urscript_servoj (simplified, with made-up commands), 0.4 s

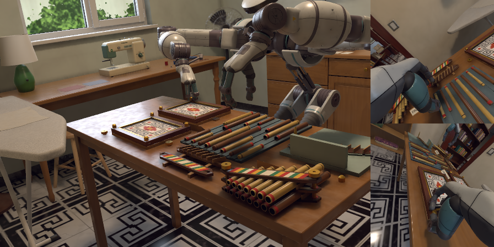R joints 141 57 -103 129 84 -48 15, 611 -76 830, 1 0 -100, 50 87 0, 1, tips 22 40 132, 35 68 134, 9 55 79. L joints 148 71 -96 93 83 -68 23, 816 507 977, 0 0 -100, -100 -1 0, 58, tips 22 -19 153, 30 -97 155, 6 -97 155. Torso joints 235. Base. Camera 1543 1335 1265, -50 -81 -31, -82 56 -10
right: servoj([2.4605, 0.9878, -1.7962, 2.2518, 1.4708, -0.8311, 0.2683])
right: rq_move(253)
right: set_thumb([0.022, 0.040, 0.132])
right: set_index([0.035, 0.068, 0.134])
right: set_middle([0.009, 0.055, 0.079])
left: servoj([2.5883, 1.2456, -1.6821, 1.6179, 1.4441, -1.1803, 0.4097])
left: rq_move(131)
left: set_thumb([0.022, -0.019, 0.153])
left: set_index([0.030, -0.097, 0.155])
left: set_middle([0.006, -0.097, 0.155])
set_torso([0.235])
set_base([0.000, 0.000, 0.0000])

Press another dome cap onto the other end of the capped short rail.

right: servoj([2.4662, 0.9842, -1.7900, 2.2467, 1.4842, -0.8406, 0.2642])
right: rq_move(238)
right: set_thumb([0.023, 0.035, 0.133])
right: set_index([0.033, 0.078, 0.134])
right: set_middle([0.009, 0.054, 0.085])
left: servoj([2.5877, 1.2453, -1.6823, 1.6170, 1.4443, -1.1793, 0.4093])
left: set_thumb([0.021, -0.019, 0.153])
set_base([0.000, 0.000, -0.0004])
